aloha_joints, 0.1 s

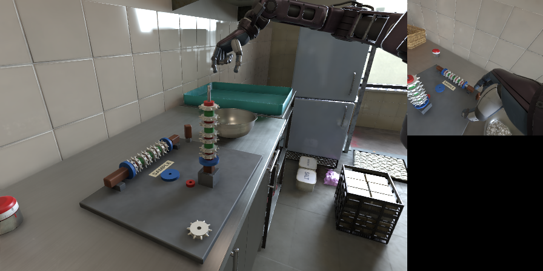R joints 114 73 -102 106 99 -58 37, 497 -248 287, -6 39 -92, 100 7 -4, 32, tips 12 8 104, 12 70 105, 5 37 62, -9 34 55, -18 33 50. Torso joints 763. Base. Camera 284 401 372, 37 -84 -40, -92 -40 -1
[1.986, 1.274, -1.777, 1.849, 1.734, -1.009, 0.653, 0.40, 0.012, 0.008, 0.104, 0.012, 0.070, 0.105, 0.005, 0.037, 0.062, -0.009, 0.034, 0.055, -0.018, 0.033, 0.050, 0.763, 0.000, 0.000, 0.000]

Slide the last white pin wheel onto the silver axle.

[2.094, 1.304, -1.973, 2.055, 1.509, -0.888, 0.985, 0.40, 0.012, 0.009, 0.104, 0.012, 0.070, 0.105, 0.005, 0.037, 0.062, -0.009, 0.034, 0.054, -0.018, 0.033, 0.050, 0.763, 0.000, 0.000, 0.000]
